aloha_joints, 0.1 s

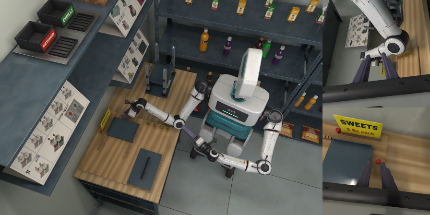R joints 40 8 59 99 144 87 1, 370 -697 64, 14 -56 -82, -97 -25 0, 26. L joints 65 16 -82 95 -35 33 -154, 326 -224 217, -33 -94 -6, -22 14 -96, 34. Torso joints 389. Base. Camera 1110 77 1727, -47 -29 -83, -51 86 -1
[1.130, 0.277, -1.425, 1.659, -0.615, 0.582, -2.689, 0.26, 0.703, 0.147, 1.026, 1.720, 2.510, 1.527, 0.010, 0.20, 0.389, 0.000, 0.000, 0.000]

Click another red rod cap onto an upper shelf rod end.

[1.130, 0.277, -1.425, 1.659, -0.615, 0.582, -2.689, 0.26, 0.688, 0.170, 1.057, 1.659, 2.536, 1.472, 0.017, 0.20, 0.389, 0.000, 0.000, 0.000]
